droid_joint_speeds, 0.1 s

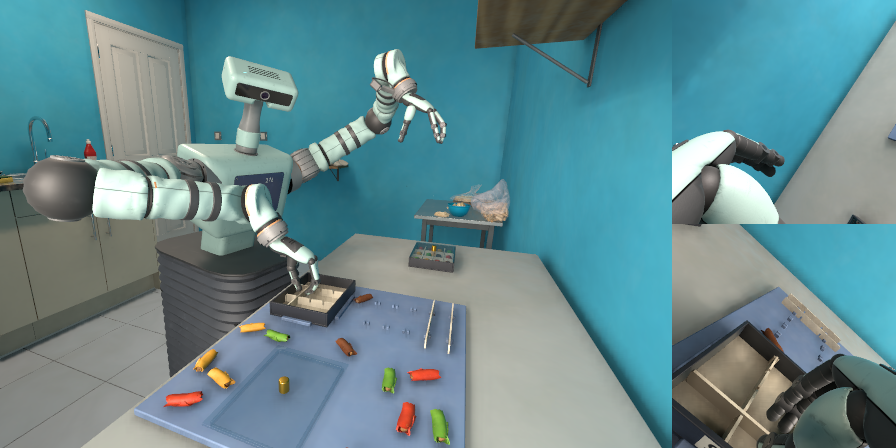R joints 83 83 -71 142 69 -77 105, 461 -172 39, 2 9 -100, 98 18 4, 12, tips 12 27 105, 18 52 106, 4 52 105. L joints 133 69 -74 95 126 -110 92, 562 159 345, 0 0 -100, -100 0 0, 81, tips 13 10 103, 18 -89 104, 3 -90 105. Torso joints 130. Camera 868 -657 329, -55 80 -24, 82 57 2

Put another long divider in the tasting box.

[0.28, -0.26, 0.07, -0.57, 0.46, 0.02, -0.45, 0.84, 0.000, 0.000, 0.000, 0.000, 0.013, -0.001, 0.000, 0.000, 0.000, -0.01, -0.01, 0.00, -0.02, -0.01, 0.01, -0.01, 0.00, 0.000, 0.000, 0.000, 0.000, 0.000, 0.000, 0.000, 0.000, 0.000, 0.000]
